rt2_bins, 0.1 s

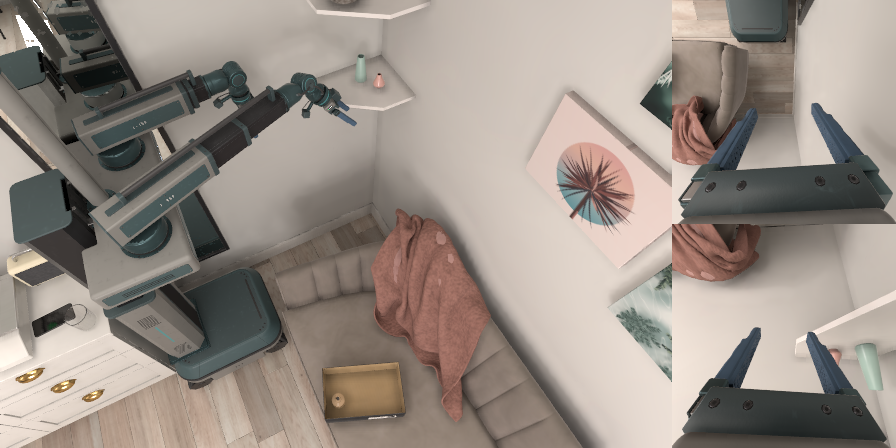R 802 40 1250, 62 -9 -78, 14 99 -1, 68. L 474 209 1198, 0 0 -100, -9 100 0, 80. Camera 312 -957 2352, 19 48 -86, 90 -44 -4

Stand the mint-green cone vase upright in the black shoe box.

0 138 145 128 128 128 146 40 128 128 128 128 128 128 0
